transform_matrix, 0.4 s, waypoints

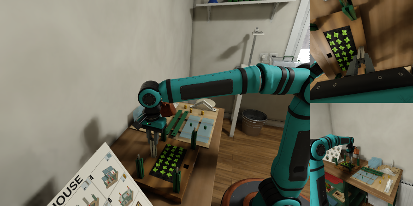R 644 157 122, 0 1 -100, 100 -10 0, 19. Camera 423 697 620, 31 -83 -47, -94 -33 -4
matrix: 0.099 0.995 0.002 0.644 0.995 -0.099 0.005 0.157 0.005 0.001 -1.000 0.122; gripper: 0.019

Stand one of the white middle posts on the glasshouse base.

matrix: 0.100 0.995 0.002 0.644 0.995 -0.100 0.004 0.157 0.004 0.002 -1.000 0.119; gripper: 0.032
